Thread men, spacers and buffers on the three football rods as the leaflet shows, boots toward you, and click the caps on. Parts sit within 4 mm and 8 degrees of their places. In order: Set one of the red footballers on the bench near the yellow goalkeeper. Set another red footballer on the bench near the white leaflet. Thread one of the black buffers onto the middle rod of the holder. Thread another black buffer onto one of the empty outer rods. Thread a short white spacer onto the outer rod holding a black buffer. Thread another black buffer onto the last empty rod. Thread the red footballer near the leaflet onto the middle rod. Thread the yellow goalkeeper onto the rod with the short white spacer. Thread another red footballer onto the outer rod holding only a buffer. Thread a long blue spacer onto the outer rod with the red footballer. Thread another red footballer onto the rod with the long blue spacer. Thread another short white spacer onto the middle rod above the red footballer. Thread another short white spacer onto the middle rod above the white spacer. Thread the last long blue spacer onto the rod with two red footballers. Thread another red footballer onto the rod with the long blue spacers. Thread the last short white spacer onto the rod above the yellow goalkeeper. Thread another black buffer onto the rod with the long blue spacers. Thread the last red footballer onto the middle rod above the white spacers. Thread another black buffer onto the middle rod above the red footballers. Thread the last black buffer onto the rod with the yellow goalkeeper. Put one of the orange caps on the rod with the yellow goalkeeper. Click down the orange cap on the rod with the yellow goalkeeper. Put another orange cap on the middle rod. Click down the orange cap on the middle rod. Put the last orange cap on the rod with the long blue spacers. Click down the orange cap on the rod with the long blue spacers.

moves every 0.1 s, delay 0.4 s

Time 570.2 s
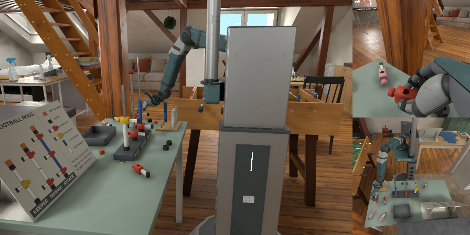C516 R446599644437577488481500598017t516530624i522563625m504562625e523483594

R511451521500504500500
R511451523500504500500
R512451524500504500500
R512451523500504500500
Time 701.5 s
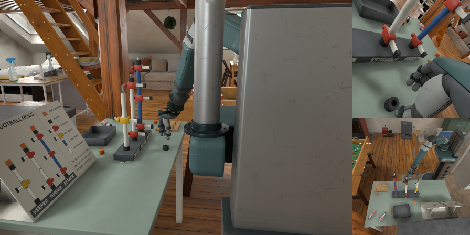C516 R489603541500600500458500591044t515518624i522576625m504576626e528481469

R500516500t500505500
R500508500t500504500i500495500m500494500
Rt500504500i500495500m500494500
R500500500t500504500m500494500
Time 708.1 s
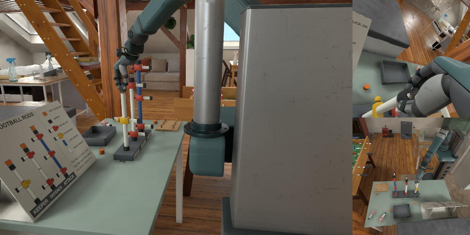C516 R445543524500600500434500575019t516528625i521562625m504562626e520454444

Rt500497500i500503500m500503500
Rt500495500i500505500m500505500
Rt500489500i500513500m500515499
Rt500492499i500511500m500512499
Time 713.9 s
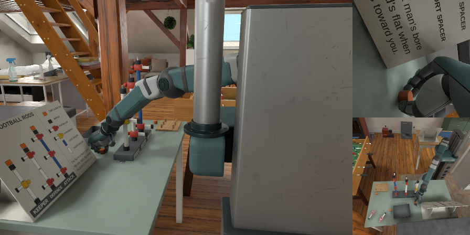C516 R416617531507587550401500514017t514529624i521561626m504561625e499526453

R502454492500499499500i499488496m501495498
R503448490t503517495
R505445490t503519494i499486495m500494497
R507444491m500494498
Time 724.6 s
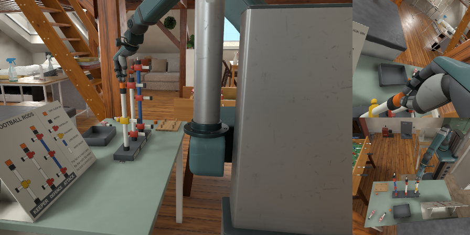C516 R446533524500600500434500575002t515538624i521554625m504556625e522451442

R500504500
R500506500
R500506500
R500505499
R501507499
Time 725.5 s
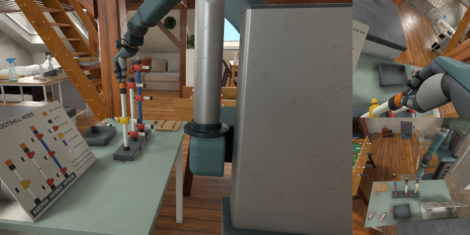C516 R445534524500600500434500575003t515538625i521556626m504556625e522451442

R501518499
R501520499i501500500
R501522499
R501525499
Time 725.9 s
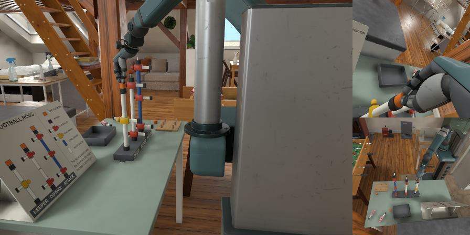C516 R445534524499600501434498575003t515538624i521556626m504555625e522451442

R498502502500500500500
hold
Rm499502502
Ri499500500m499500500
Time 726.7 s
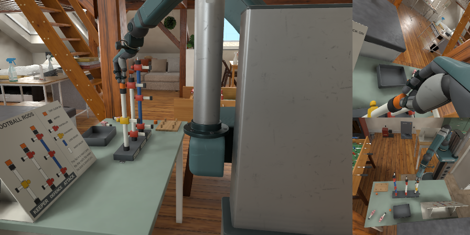C516 R445535524499600502434498575005t515536625i522556626m504557626e522451442

R500483500i500501500
R503471497t501502499
R507462493499500499500t500494500i500505500m500505500
R513458487t500493501i500506500m500506501
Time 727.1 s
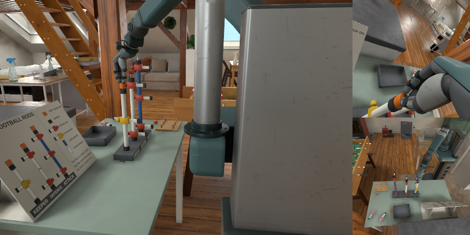C516 R445534524499600502434498575006t515536625i521556626m504556625e522451442

R517458482t500494501i500504500
R521460478t500491500i500508500m500508500
R522461477499500499500t500496500i500503500m500503500
R522464478t500490500i500510500m500509500
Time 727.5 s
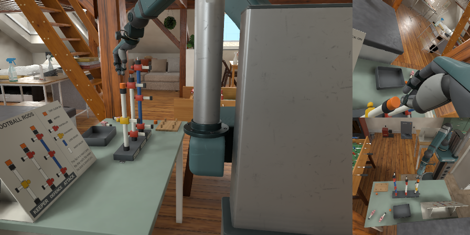C516 R447522523499600501434499575007t515536624i521558625m504558625e526445437

R520469479t500496500i500503500m500503500
R517475482t500491500i500508500m500508500
R513481487
R507490493
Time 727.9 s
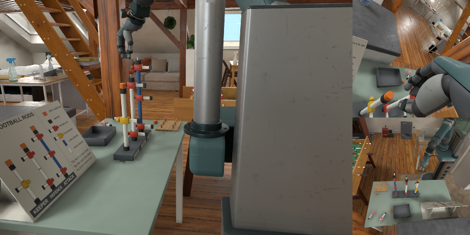C516 R455505513500600501434499575022t515529624i521565625m504566625e535436427

Rt500498500
hold
R500500500499501500500
hold
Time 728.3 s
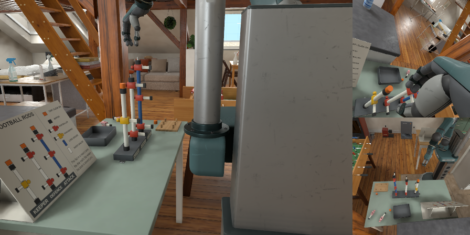C516 R461495507500600501434499575038t515520624i521573625m504573625e541432420

hold
hold
B503500500
B508500501
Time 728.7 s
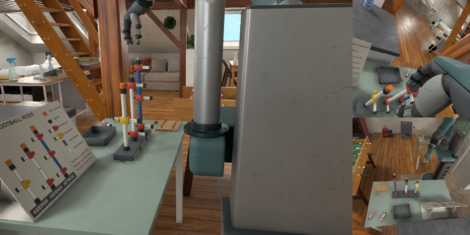C516 R462495506500600500435500576040t515519624i521574625m504574626e541432420

B514500502
R500501502 B520500502
B527500503
B533500504
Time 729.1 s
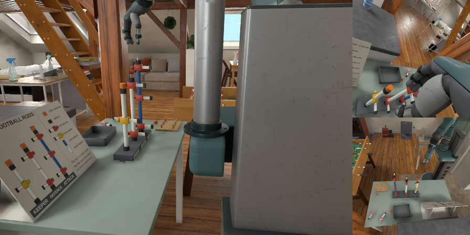C516 R462495507500600500435500576040t515519624i521574625m504574625e541432422

B539500505
B544500505
B549500505
B553500506
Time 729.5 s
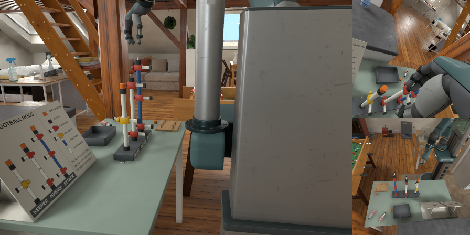C516 R462495515500600500434500575040t515519624i521574625m504574625e542432432

B558500507
B562501508
B566501508
B568500507
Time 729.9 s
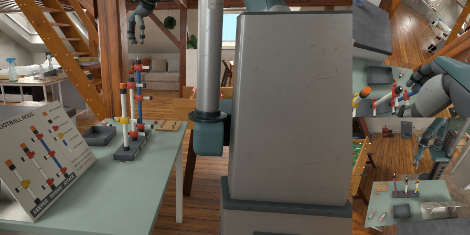C516 R463495533500600500433500574040t515519624i521574625m504574625e544432452

B571500506
B573501508
B575501509
B576501507
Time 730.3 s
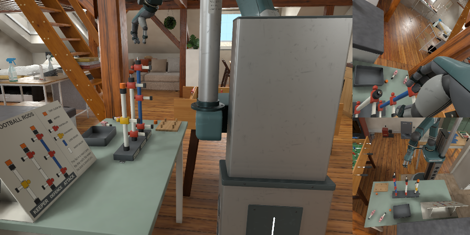C516 R464495560500600500431500573040t515519624i521574625m504574625e547432478

B576500507
B576500508
B576501509
B575501510
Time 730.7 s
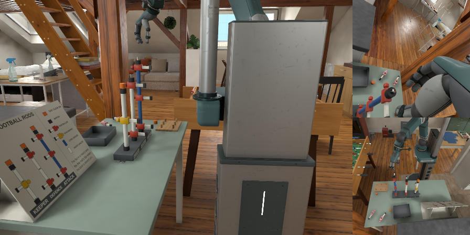C516 R464495585500600500430500571040t515519624i521574625m504574625e549432509

B573501507
B570500506
B568500507
B565501508
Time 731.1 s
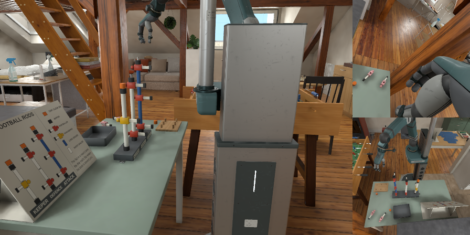C516 R463495614500600500428500569040t515519624i521574625m504574625e550432540

B562501508
B558500505
B553500504
B548500506
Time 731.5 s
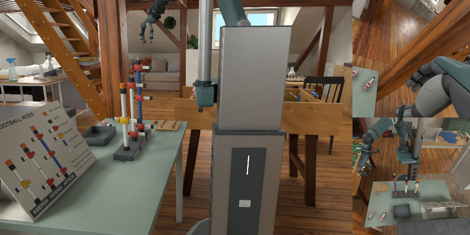C516 R462495642500600500427500568040t515519624i521574625m504574625e551432568

B543500506
B538500504
B532500504
B526500503
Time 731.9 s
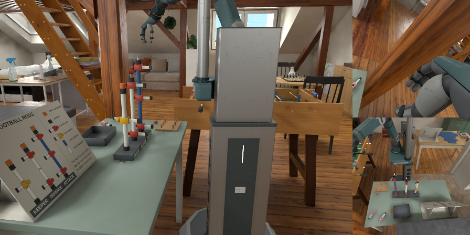C516 R461495664500600499426500567040t515519624i521574625m504574625e551432591

B520500502
B513500502
B507500501
B502500504
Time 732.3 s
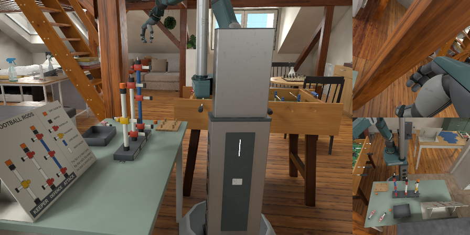C516 R460495677500600499425500566040t515519624i521574625m504574625e550432605

B500500516
B500500534
R499500499 B500500550
R499500499500499500500 B500500562
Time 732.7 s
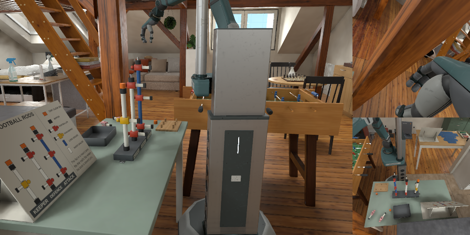C516 R459495682500600500424500565040t515519624i521574625m504574625e550432608

B500500568
B500500569
R500500500500500500500 B500500563
B500500553
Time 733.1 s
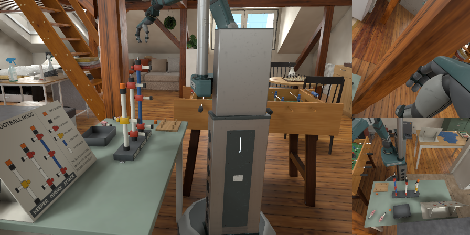C516 R448495668500600499418500557040t515519624i521574625m504574625e546432605

R501500500 B500500539
B500500522
R501499501
R501500502
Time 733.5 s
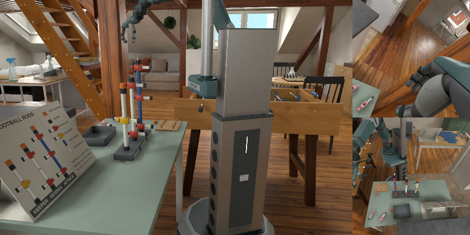C516 R431495640500600500408500538040t515519624i521574625m504574625e540432599

hold
R500500500
hold
hold
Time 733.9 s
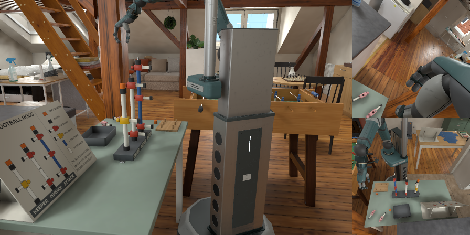C516 R429495634500600500406500534040t515519624i521574625m504574625e539432598

R499510498
R497523495500499500500
R494536492500498500500
R492543490500497500500
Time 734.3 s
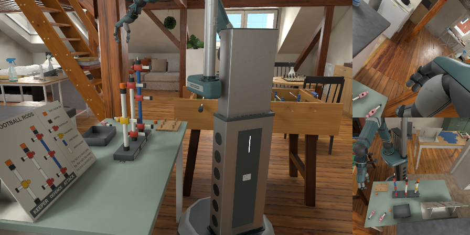C516 R429495635500600500406500535040t515519624i521574625m504574625e539432598

R492549488500497500500
R492551488
R492553487500498500500
R491553487500497500500
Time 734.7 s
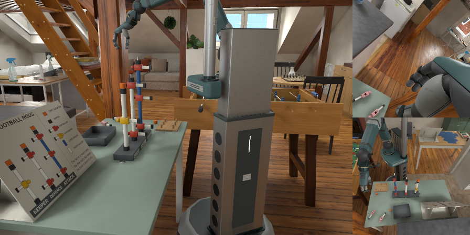C516 R426508632501600500405500532040t515519624i521574625m504574625e536434598

R491552487500497501500
R492552487500497501500
R492552487
R491553487500497500500
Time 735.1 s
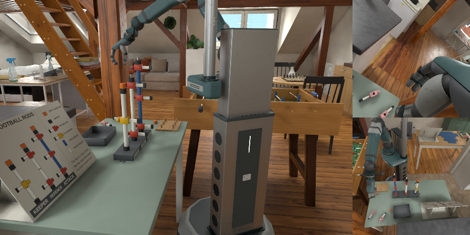C516 R423530627501600500404501529040t515519624i521574625m504574625e527438599

R491553488500497500500
R491552488
R492552488500498501500
R492552488500498501500
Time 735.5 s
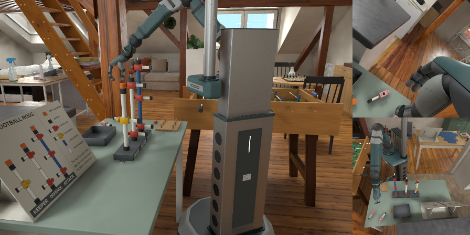C516 R419552622500600500403500525040t515519624i521574625m504574625e516446601

R492552488500498500500
R493552489500498500500
R494549491500498501500
R496545493
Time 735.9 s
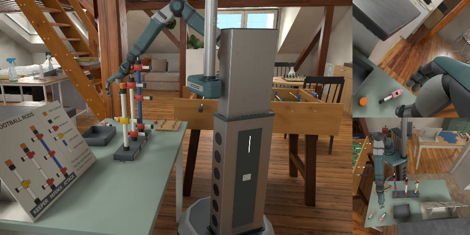C516 R415575617500600500402500522040t515519624i521574625m504574625e504458601

R498536496500499500500
R499526498
R500513499
R500504499500500501500
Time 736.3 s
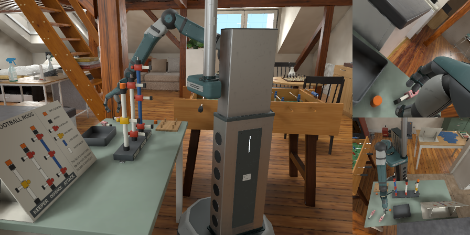C516 R412595613500600500402500519040t515519624i521574625m504574625e494473601

hold
hold
R499506493500499500500
R498514487500497500500
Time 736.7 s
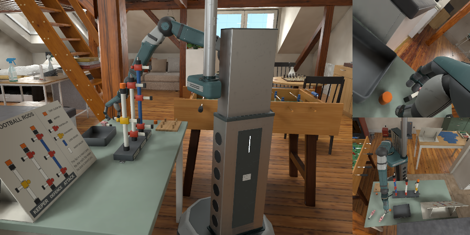C516 R412602613500600500402500519040t515519624i521574625m504574625e492478601

R499523487
R500529492t500506500i500495500m500495500
R500526496
R500519498t500506500i500495500m500495500
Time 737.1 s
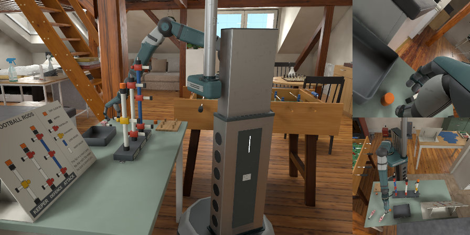C516 R412605610500600500401500517040t515519624i521574625m504574625e491480600

R500509500t500505500i500494500m500494500
R500503500t500504500i500495500m500495500
R500500500t500504500i500494500m500494500
Rt500505500i500494500m500494500
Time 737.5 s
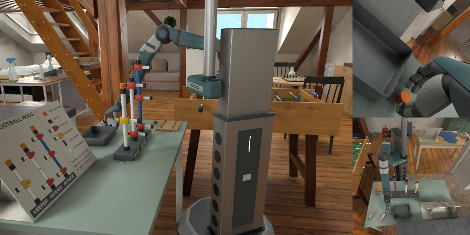C516 R411615608500600500401500516030t515525624i521569626m504570626e488489600

Ri500494500m500494500
Rt500499500i500499500m500494500
Rt500506499i500496499m500498499
Rt501514496i500492497m500497498
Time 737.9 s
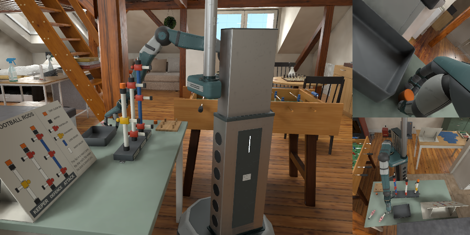C516 R411616608500600500401500516020t515529625i521563626m504563626e488490600

Rt502521494i500489496m500497497
Rt501516495i499491497
Rt501516496i499490497m501494498
Rt501515496i499489497
